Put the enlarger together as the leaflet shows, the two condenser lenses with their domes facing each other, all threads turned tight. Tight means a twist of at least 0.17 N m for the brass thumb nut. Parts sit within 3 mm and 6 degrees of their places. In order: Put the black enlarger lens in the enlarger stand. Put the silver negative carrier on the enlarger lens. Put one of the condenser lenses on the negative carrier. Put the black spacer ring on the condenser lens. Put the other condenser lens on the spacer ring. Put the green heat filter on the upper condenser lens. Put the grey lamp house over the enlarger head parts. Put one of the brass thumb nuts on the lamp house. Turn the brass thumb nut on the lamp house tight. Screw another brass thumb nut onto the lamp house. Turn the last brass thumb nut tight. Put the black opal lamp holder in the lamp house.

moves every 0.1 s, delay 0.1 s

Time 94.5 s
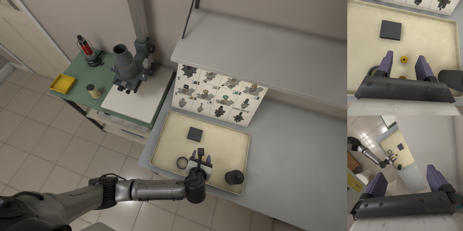C566 R535530327489599512561498579094e574515253 L531686282527564572594500465054e436661246 E524566

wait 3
L500500500
hold
hold
L501504504500499501488
L503508508
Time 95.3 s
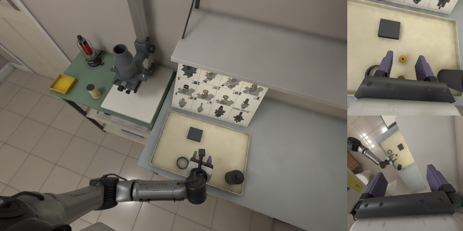C566 R535530327489599512561498579094e574515253 L532687281527564572594499465054e437661246 E524566

L505513512
L504517512
L503519509
L502519504
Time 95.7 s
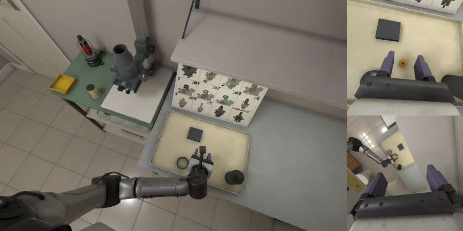C566 R535530327489599512561498579094e574515253 L533692286526564572594500466044e440660248 E524566

L501516501
L500513500
L499507500
hold
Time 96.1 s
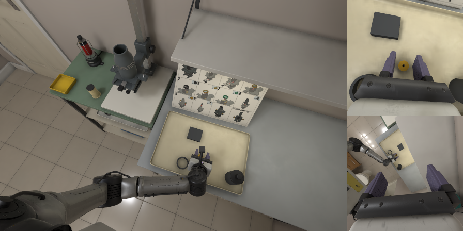C566 R535530327489599512561498579094e574515253 L534699287526564572594500466042e441660248 E524566

hold
L500500500499500500460
L500500500499500500460
L500500500500500500460
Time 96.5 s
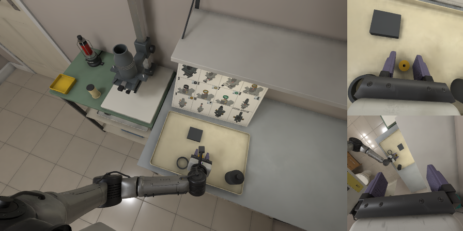C566 R535530327489599512561498579094e574515253 L533699287526565572594500466042e440660248 E524566

hold
L500500500500500500468
hold
hold
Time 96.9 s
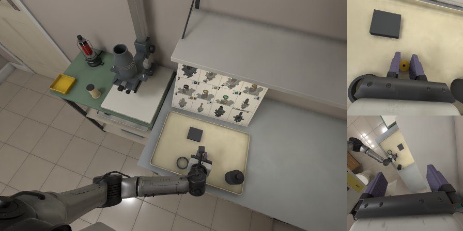C566 R535530327489599512561498579094e574515253 L533699287526565572594500466024e440660248 E524566

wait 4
L500493500
L499485501
L495474505500499500500
L489465511500497500500
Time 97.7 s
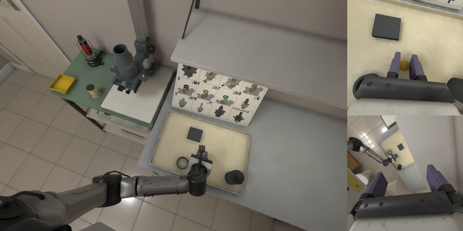C566 R535530327489599512561498579094e574515253 L533695287526565572594500466024e440660248 E524566

L479463521500494500500
L470468530501491500500
L463472536501490500500
L462474537500489500500
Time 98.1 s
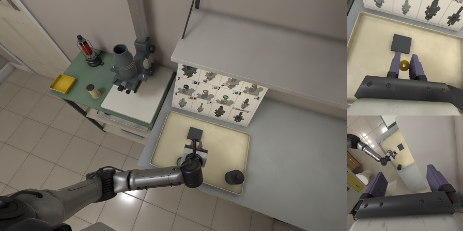C566 R535530327489599512561498579094e574515253 L523681297519565574597500475024e435660252 E524566

L462474537500489500500e483496512
L462475537500489501500e484496512
L461475537500489501500
L462475537500489500500
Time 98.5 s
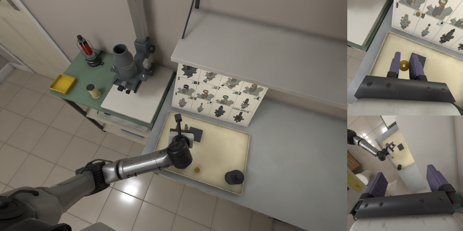C566 R535530327489599512561498579094e574515253 L507670313507565576600500490024e427658258 E524566

L462474537501489500500
L462475536501489500500
L462475536500490500500
L462474537500490500500
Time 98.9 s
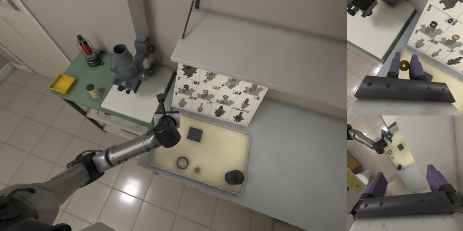C566 R535530326489599512561498579094e574515253 L491659328496565576600500506024e420655265 E524566

L462475536500489501500e490490517
L462475536500489501500e492490517
L465478539500490500500
L468482543500491500500
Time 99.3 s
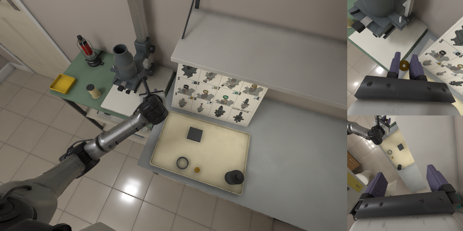C566 R535531326489599512561498579094e574515253 L475649344484565574598500521024e416650273 E524566

L477490544500494500500
L486497541500496500500
L494501531
L499503520
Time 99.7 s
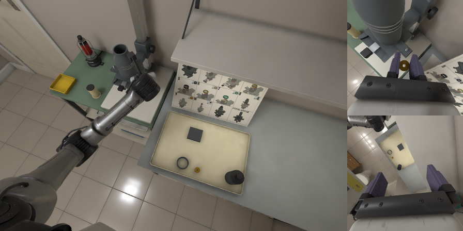C566 R535530327489599512561498579094e574515253 L466645362477565572596500530024e415645282 E524566

L501503509
L501501503
hold
hold
hold
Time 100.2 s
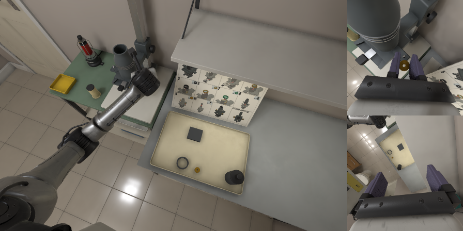C566 R535530327489599512561498579094e574515253 L466646365478565573596500529024e416643284 E524566

L498501505
L497501510
L495501515
L496501515
L497502511
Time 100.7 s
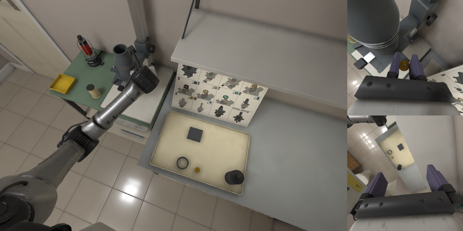C566 R535530327489599512561498579094e574515253 L465646369477565573596500529024e416642286 E524566

L499504505
L499505501
L500505499
L500505499
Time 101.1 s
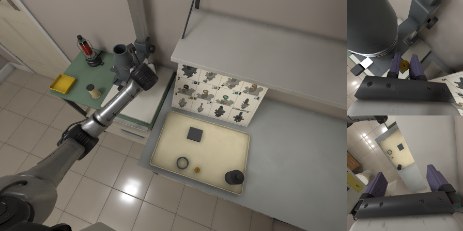C566 R535530326489599512561498579094e574515253 L464648372478565573596500529024e416642287 E524566

L501507500
L500506500
L500505500
L500503500e502503496
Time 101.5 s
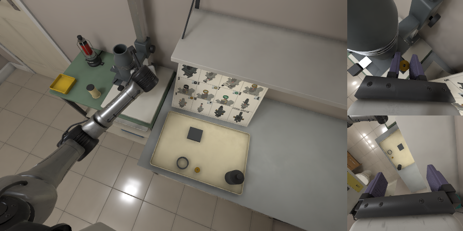C566 R535530327489599512561498579094e574515253 L464650372477565573596500529024e416642286 E524566

hold
hold
L502501500500507500500
L502501501501513500500
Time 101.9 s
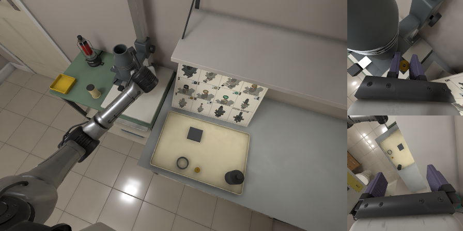C566 R535531327489599512561498579094e574515253 L464651372477565573596500529024e416643285 E524566

L503501501501516499500
L503502500500516500500
L503501500500516500500
L502501500500515500510
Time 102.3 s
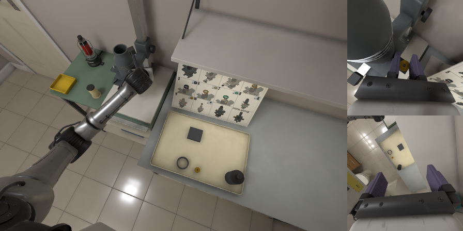C566 R535531327489599512561498579094e574515253 L465651372493564576600500509024e409641284 E524566

L502501500500510500504
hold
L501502500503501500500
L501502499507500500500
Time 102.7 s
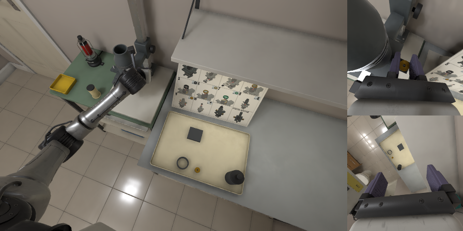C566 R535531327489599512561498579094e574515253 L465651372504564576600500495024e403639284 E524566

L499500497512499499500
L499499496516500499500
L499500496519500499500e498513479
L500500496518500499500
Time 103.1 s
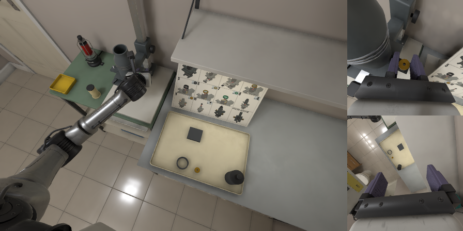C566 R535530326489599512561498579094e574515253 L465651371505552586600500495028e401642280 E524566

L500500496514500499500
L500499497510500500500
L502499499506500500500
L504500501
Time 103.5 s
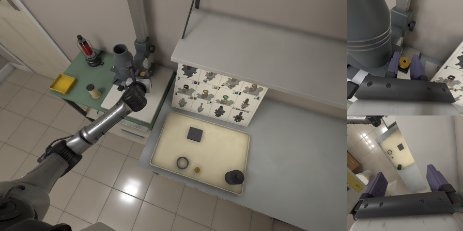C566 R535530327489599512561498579094e574515253 L465651370505532594600500495028e401646273 E524566

L503500508
L503500515
L503500518
L502500517
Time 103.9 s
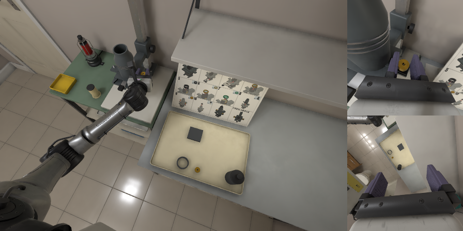C566 R535530327489599512561498579094e574515253 L466651372505530595600500495029e403646274 E524566

L499500512
L495499504
L495499494
L497500485
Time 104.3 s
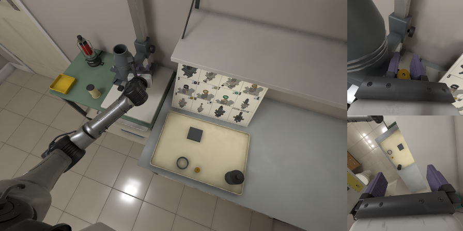C566 R535530327489599512561498579094e574515253 L465651377505530595600500494028e404644277 E524566

L498501482
L498501482
L502500489
L505500496
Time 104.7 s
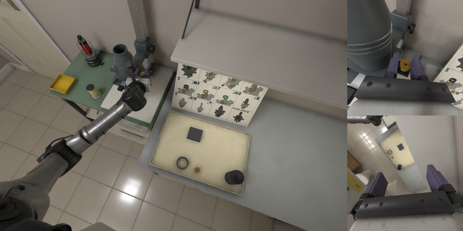C566 R535530327489599512561498579094e574515253 L465651371505530595600500495028e401646273 E524566

L506500507
L504500515
L503500519
L503500518
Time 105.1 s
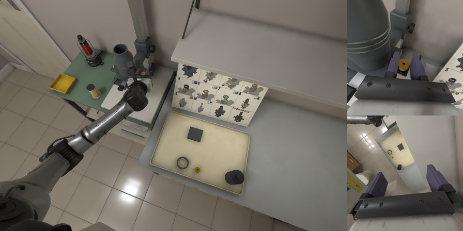C566 R535530327489599512561498579094e574515253 L466651372505531595600500495028e403645274 E524566

L499499512
L496499504
L494500494e495502493
L496501486
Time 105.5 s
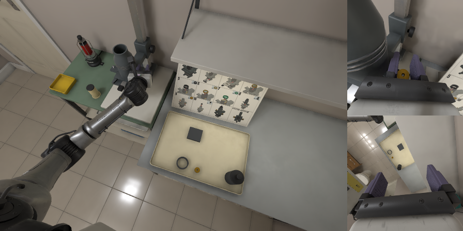C566 R535530327489599512561498579094e574515253 L465651377505530595600500495028e404644277 E524566

L499500482
L498500482
L502500488
L506501496
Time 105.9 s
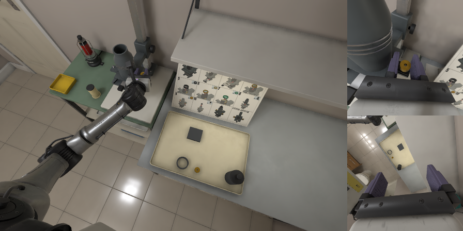C566 R535530327489599512561498579094e574515253 L464651371505530595600500494028e401646273 E524566

L506500507
L503500515
L503499519
L502500518
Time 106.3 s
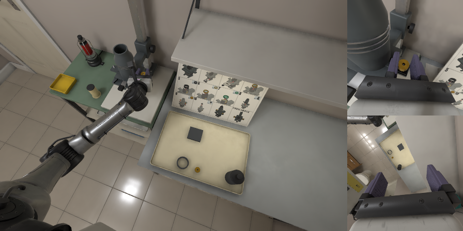C566 R535530327489599512561498579094e574515253 L466651372505531595600500495028e403646274 E524566

L499500512
L495500503
L495500493
L497500486
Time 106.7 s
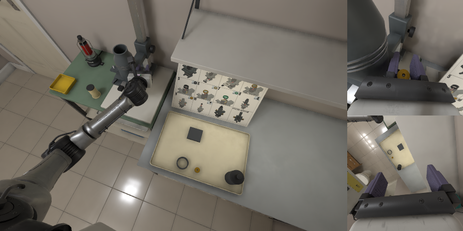C566 R535530327489599512561498579094e574515253 L465651377505531595600500495028e404644277 E524566

L498500482
L499500482
L502500488
L505500496
